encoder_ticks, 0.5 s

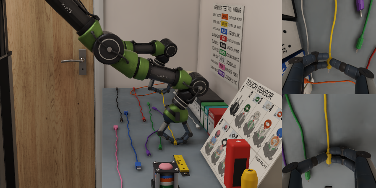R joints -10 37 36 6 -112 9, 580 -120 -3, 1 0 -100, 100 3 1, 4, tips 0 -12 126, 12 9 128, -12 10 128. L joints 22 29 61 -16 -112 -24, 582 453 49, 23 9 -97, -97 3 -23, 2, tips 0 10 126, 12 -9 130, -12 -10 130. Torso joints 750. Base. Camera 393 -1533 527, 4 97 -23, 100 -4 1
1931,2470,2462,2114,773,2149,4,0,-12,126,12,9,128,-12,10,128,2298,2379,2738,1870,773,1775,2,0,10,126,12,-9,130,-12,-10,130,750,0,0,2048

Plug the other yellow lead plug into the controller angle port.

1914,2248,2911,2080,782,2102,0,0,-2,120,12,2,125,-12,1,125,2244,2294,2944,1711,773,1495,0,0,1,120,12,-1,126,-12,0,125,750,0,0,2048
